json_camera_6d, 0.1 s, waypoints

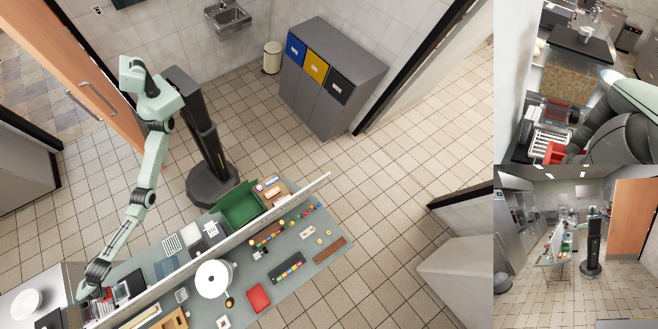R -686 616 939, 8 65 75, -95 27 -14, 0, tips 20 47 148, 23 63 150, 8 54 76, -13 52 67. Base. Camera 1353, -4 -42 -91
{"arm": {"position": [-0.686, 0.616, 0.939], "rotation": [0.293, 0.707, -0.643, -0.953, 0.271, -0.137], "gripper": 0.000, "thumb": [0.020, 0.047, 0.148], "index": [0.023, 0.063, 0.150], "middle": [0.008, 0.054, 0.076], "ring": [-0.013, 0.052, 0.067]}, "base": [0.000, 0.000, 0.000]}

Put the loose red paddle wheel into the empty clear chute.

{"arm": {"position": [-0.684, 0.624, 0.944], "rotation": [0.294, 0.707, -0.643, -0.953, 0.271, -0.138], "gripper": 0.000, "thumb": [0.022, 0.060, 0.143], "index": [0.025, 0.047, 0.143], "middle": [0.008, 0.055, 0.076], "ring": [-0.013, 0.052, 0.067]}, "base": [0.000, 0.000, -0.001]}
